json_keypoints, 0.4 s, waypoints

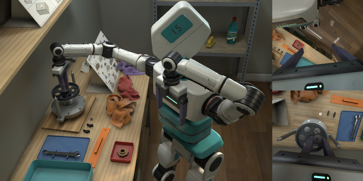R 425 -606 230, 0 1 -100, 76 65 1, 39. L 271 139 447, 0 0 -100, 0 100 0, 128. Base. Camera 951 866 1330, -46 -65 -61, -80 60 -4
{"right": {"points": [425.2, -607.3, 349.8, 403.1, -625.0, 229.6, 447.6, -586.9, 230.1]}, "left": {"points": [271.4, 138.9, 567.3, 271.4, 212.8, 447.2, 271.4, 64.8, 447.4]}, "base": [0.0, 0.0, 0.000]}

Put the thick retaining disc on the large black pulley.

{"right": {"points": [415.1, -640.8, 354.9, 396.4, -656.5, 234.9, 433.8, -624.6, 235.0]}, "left": {"points": [271.5, 138.9, 567.3, 271.5, 212.8, 447.2, 271.5, 64.8, 447.3]}}
